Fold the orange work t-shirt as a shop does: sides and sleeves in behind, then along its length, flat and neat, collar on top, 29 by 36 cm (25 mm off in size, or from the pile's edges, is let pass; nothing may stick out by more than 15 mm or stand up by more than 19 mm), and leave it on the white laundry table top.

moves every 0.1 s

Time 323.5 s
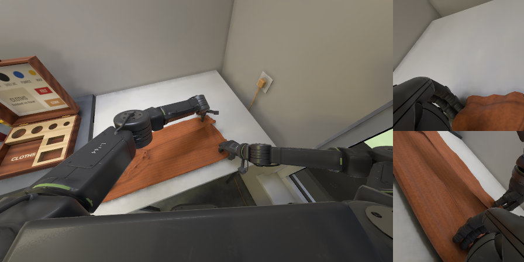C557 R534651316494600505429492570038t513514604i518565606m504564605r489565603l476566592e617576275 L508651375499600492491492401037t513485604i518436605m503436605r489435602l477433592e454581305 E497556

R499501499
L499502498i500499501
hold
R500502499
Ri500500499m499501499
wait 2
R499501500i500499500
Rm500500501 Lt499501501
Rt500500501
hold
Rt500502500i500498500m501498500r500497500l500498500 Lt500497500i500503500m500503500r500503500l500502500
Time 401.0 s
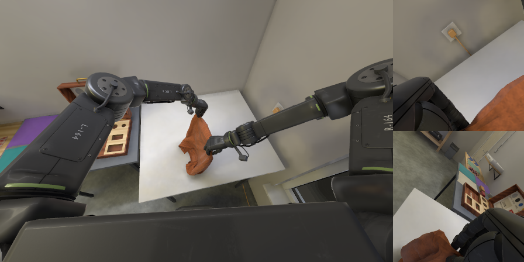C557 R516640313491600501401491508002t514533604i518548606m503547605r489543603l477543592e594545305 L505639369498600498410497457002t512475605i515462604m502461606r490462602l476460592e445557310 E497556

R503483499500504499500 L502483501e496499500
R504481500500504498500e503483495 L502481502501501499500e498497500
R504479500499504498500e504482494 L502479503501501499500
R504478500499505497500 L503477503
R504477500499505497500 L504476503501502499500
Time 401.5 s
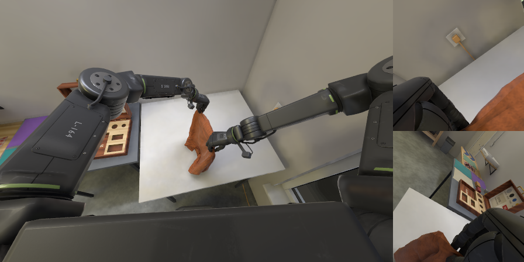C557 R518632314493600501401493514002t514533604i518548606m503547605r489543603l477543592e597538302 L507632371499600499409499458002t512475605i515462604m502461606r490462602l476460592e444555310 E497556

R504476500500505497500e506482491 L504475502
R504476500500505498500e506483490 L504474502
R504476500500505498500e507484489 L504475502501501499500
R504476500499505498500e504483490 L505475503
R503477499499505498500e505483490 L504476502500501500500
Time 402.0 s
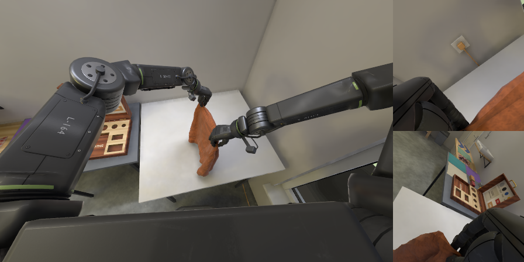C557 R521621315496600501402496521002t513533604i518548606m503547605r489544603l477543592e601531297 L509621372500600501408500460002t512475605i515462604m502461606r490462602l476460592e444549310 E497556

R502478500499505498500e504486491 L503477502500501500500
R502479499500505498500e504489491 L503479502
R502481499500504498500e505491491 L503481501
R502484499500503498500e505494492 L503483501500501500500
R501486499499503498500e505497494 L502485500
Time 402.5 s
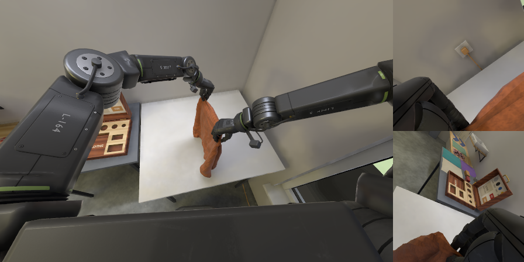C557 R522613315499600500404499527002t513533604i518548606m503547605r489544604l477543592e604526292 L511613374500600500408500461002t512475605i515462604m502461606r490462602l476460592e446545310 E497556

Re503499497
R499495498 L499495499
hold
hold
hold
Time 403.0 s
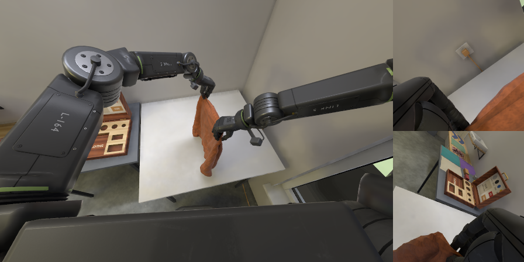C557 R523611315501600499404501529002t513533604i518548606m503547605r489545604l477543592e604526291 L511611374500600500408500461002t512475605i515462604m502461606r490462602l476460592e446544310 E497556

hold
hold
hold
hold
hold
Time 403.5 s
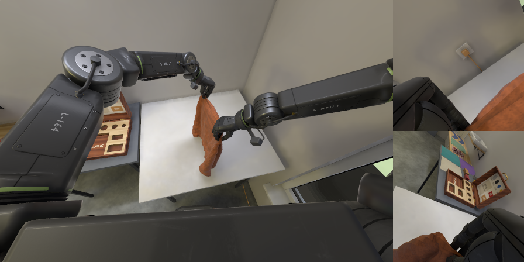C557 R523611315500600499404501529002t513533604i518548606m503547605r489545604l477543592e605526291 L511611374500600500408500461002t512475605i515462604m502461606r490462602l476460592e446544310 E497556

hold
hold
hold
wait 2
R495501498 L495501497
R491503497 L491502497
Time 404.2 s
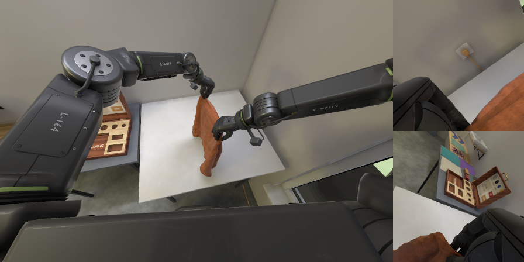C557 R522611315500600499404501529002t513533604i518548606m503547605r489545604l477543592e604526291 L511611374500600500408500461002t512475605i515462604m502461606r490462602l476460592e446544310 E497556

R487504496500499500500 L487504496
R484505496 L484505496
R482506495501499501500 L482506495
R482507495 L481507495
R481509495 L481508494
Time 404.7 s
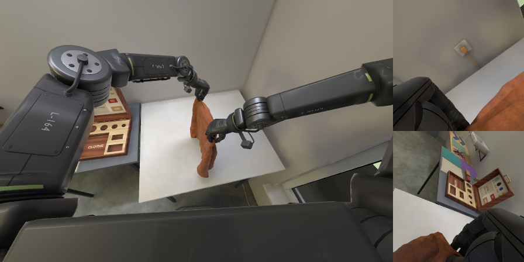C557 R516613314500600500404500528002t513533604i518548606m503547605r489545604l477543592e601530296 L505614372500600500408500461002t512475605i515462604m502461606r490462602l476460592e441544310 E497556

R480510495500499500500 L480509494
R478511494500499500500 L479510494
R477511494500498500500 L478512494500500499500
R477513494500498500500 L477513494
R477514495500497500500 L476515494501500498500
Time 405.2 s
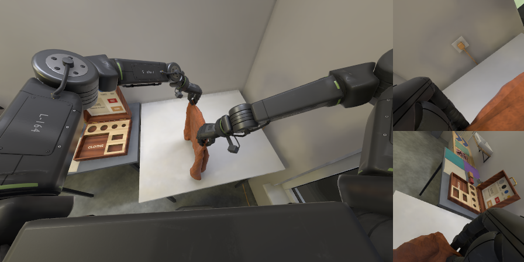C557 R507618313501600500403501526002t513533604i518548606m503547605r489545604l477543592e595536303 L496618370501600500408501461002t512475605i515462604m502461606r490462602l476460592e433545309 E497556

R477516495500497499500 L477516494501500498500
R477518495500497499500 L477518494501500497500
R477519494500497499500 L477518494501500497500
R477520494500496499500 L477520494501500497500
R477521494500496498500 L477520494501500498500
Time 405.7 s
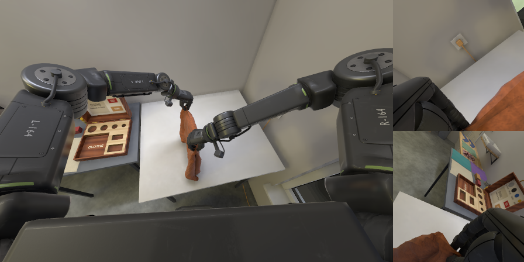C557 R498626311503600499402503521002t513533604i518548606m503547605r489544603l477543592e585544310 L487627368505600502408505461002t512475605i515462604m502461606r490462602l476460592e424550307 E497556

R477522494500496498500 L478521494501500498500
R477522494500497499500 L478521495501500498500
R477521494500497499500 L478521495501500497500
R478521495500497498500 L478521495501499498500
R478521495500497498500 L480520495502499498500
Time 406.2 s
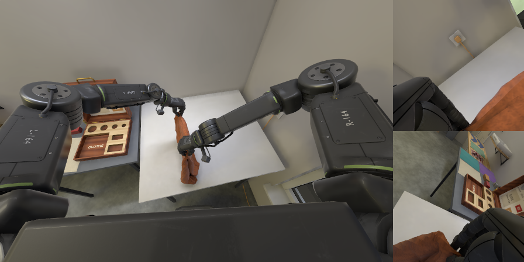C557 R489636309506600499401506516002t513533604i518548606m503547605r489544603l477543592e574551314 L478636366508600503408509461002t512475605i515462604m502461606r490462602l476460592e417559303 E497556

R479521495500497498500e471513507 L480520495502499498500
R480520494500497498500e471512506 L481519495
R481520494e473513504 L482519495501500498500
R482519495500498498500e475514503 L483518495501500498500
R483518495500498499500e477512502 L484517495501499498500
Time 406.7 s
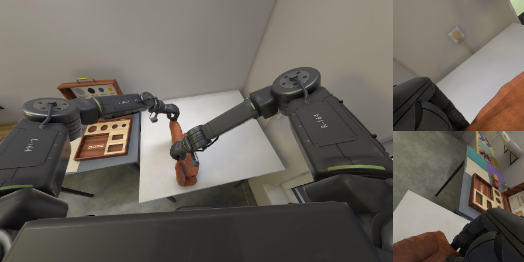C557 R481644308509600499401509512002t513533604i518548606m503547605r489544603l477543592e563557317 L470645365511599505409513461002t512475605i515462604m502461606r490462602l476460592e412566300 E497556

R485517495500498499500e481518500 L485517495
R486516496500498499500e486519499 L486515496501499499500
R488514496500498499500e488520498 L488513496
R489513497500498499500 L489512497501500499500
R491510496 L491510497500500499500
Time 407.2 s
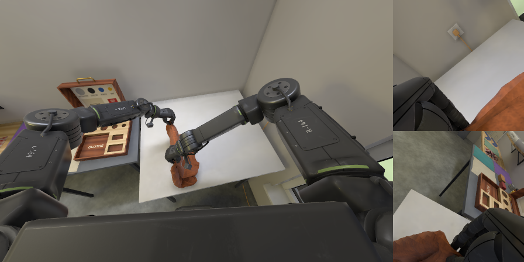C557 R475651307511599499401511509002t513533604i518548606m503547605r489544603l477543592e556564316 L464651364513599506410515460002t512475605i515462604m502461606r490462602l476460592e409572297 E497556

R494506497 L494507497500500499500
hold
hold
L502499499
hold
